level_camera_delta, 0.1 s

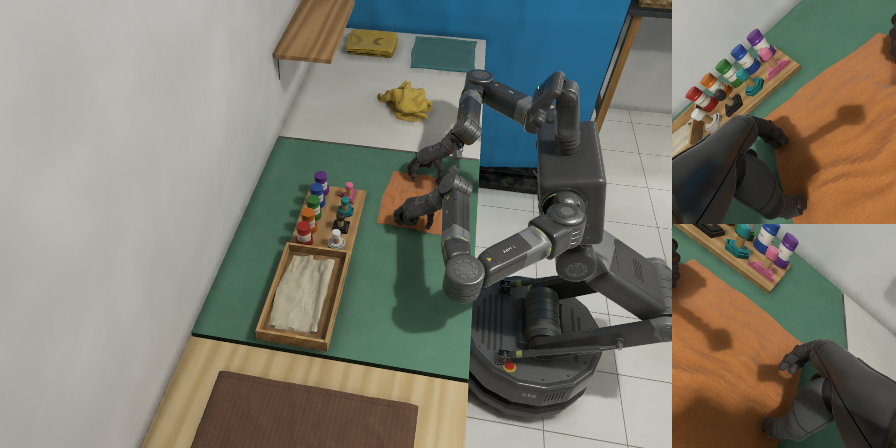R 288 1311 1517, -2 100 -5, -98 -1 22, 65, tips 15 8 125, 24 86 126, 6 90 125, -10 40 65, -21 39 58. L 231 1312 1308, 1 100 5, 95 0 -30, 69, tips 15 -6 124, 23 -90 126, 7 -91 125, -10 -40 66, -21 -39 59. Base. Camera 1327, -1 71 71, 100 1 0

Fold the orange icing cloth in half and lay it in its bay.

R500502500500500499476t501514499i500494500m500491500r500500497l501501497 L500501500500500500468t501480499i500510500m499511500r500500498l501500497 B500500500
